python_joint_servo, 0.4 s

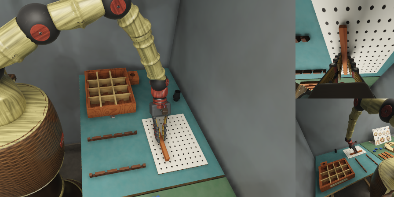R joints -14 59 6 92 -48 37 -40, 647 32 896, 5 -44 -89, 99 11 0, 18. Torso joints 409. Base. Camera 432 -581 1743, 15 72 -68, 99 -14 8
arm.servo_j([-0.251, 1.034, 0.102, 1.597, -0.832, 0.643, -0.695])
arm.gripper.move(0.018)
torso.move(0.409)
base.move(0.000, 0.000, 0.000)

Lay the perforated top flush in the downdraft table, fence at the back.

arm.servo_j([-0.250, 1.018, 0.100, 1.608, -0.825, 0.648, -0.704])
arm.gripper.move(0.000)
